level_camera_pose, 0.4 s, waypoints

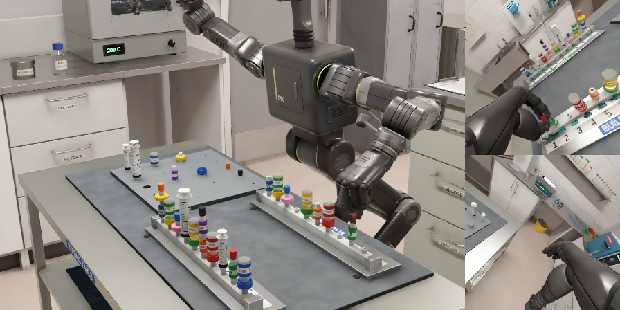R -269 260 2211, 0 100 0, -87 0 -50, 96, tips 15 -12 123, 21 106 124, 4 106 125, -13 107 122, -28 104 102. L 233 568 1224, -3 100 -3, 86 4 50, 3, tips 15 -34 124, 24 -51 125, 6 -54 124, -10 -43 56, -22 -42 51. Base. Camera 1534, -1 33 94, 100 2 0
R433565803500600500413500450096t500500500i500500500m500500500r500500500l500500500 L558642556497600497586504550003t500500500i500500500m500500500r500500500l500500500 B500500500

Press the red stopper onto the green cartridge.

L560647556499600498586502551000t502483494i497509496m500508496
